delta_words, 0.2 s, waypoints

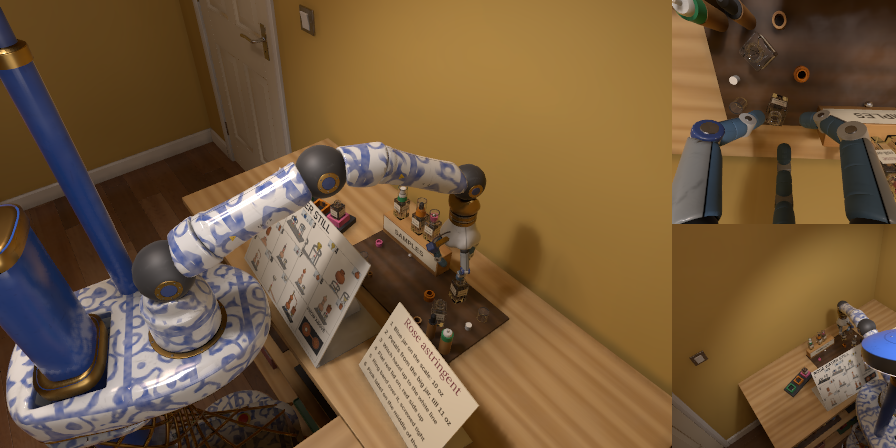R 259 851 768, 3 100 -2, -9 2 100, 45, tips 0 -33 147, 25 15 146, -25 15 147. Base. Camera 978, -3 68 74, 100 4 0

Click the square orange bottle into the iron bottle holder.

R right 9 down 1 near 3 tipaway 1 cw 9 close 9t500501500i501500500m500499500 B500500500
